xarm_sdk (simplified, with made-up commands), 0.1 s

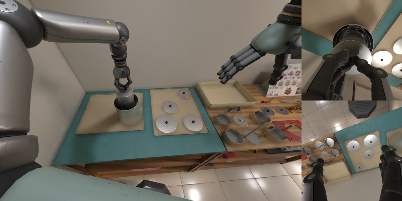R 472 -238 548, 0 0 -100, 0 100 0, 126, tips 0 -75 145, 23 74 147, 0 74 147, -23 74 147. L 595 269 318, -8 5 -100, 57 -81 -9, 6, tips 0 10 144, 23 6 140, 0 -13 147, -23 -7 146. Base. Camera 135 15 753, 66 12 -74, 18 -98 0
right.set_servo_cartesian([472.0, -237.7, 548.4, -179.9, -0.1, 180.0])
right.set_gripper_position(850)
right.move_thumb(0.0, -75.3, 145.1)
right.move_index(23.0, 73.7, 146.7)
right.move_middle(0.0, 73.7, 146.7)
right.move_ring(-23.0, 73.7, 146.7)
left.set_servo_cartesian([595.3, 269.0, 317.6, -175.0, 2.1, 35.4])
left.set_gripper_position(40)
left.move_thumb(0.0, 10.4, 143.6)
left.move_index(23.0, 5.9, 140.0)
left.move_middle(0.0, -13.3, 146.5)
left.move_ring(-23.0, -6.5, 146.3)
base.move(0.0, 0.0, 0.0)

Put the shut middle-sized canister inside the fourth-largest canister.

right.set_servo_cartesian([471.7, -237.7, 548.4, -179.9, -0.1, 180.0])
right.move_index(23.0, 73.6, 146.8)
right.move_middle(0.0, 73.6, 146.8)
right.move_ring(-23.0, 73.6, 146.8)
left.set_servo_cartesian([594.5, 268.9, 296.3, -175.0, 2.1, 35.4])
left.set_gripper_position(0)
left.move_thumb(0.0, -9.7, 132.7)
left.move_index(23.0, 5.6, 140.5)
left.move_middle(0.0, 7.3, 136.0)
left.move_ring(-23.0, 9.4, 138.1)
